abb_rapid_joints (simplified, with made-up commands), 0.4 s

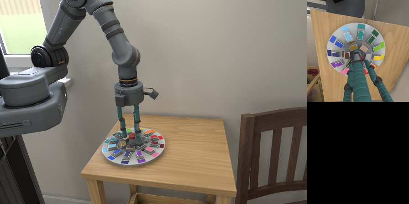R joints -64 100 36 118 -8 31 113, 393 -52 62, -1 0 -100, -40 92 1, 46. Torso joints 761. Base. Camera 307 -753 500, 22 89 -41, 97 -26 -4
MoveAbsJ [-64.1,100.1,35.7,118.3,-8.0,30.8,112.7], v10, fine, tool0;
g_MoveTo 46.1;
Set_torso [761.0];
Set_base [0.0,0.0,0.0];

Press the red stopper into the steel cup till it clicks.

MoveAbsJ [-64.1,100.6,26.9,117.7,-10.7,41.3,108.8], v150, fine, tool0;
g_MoveTo 86.1;
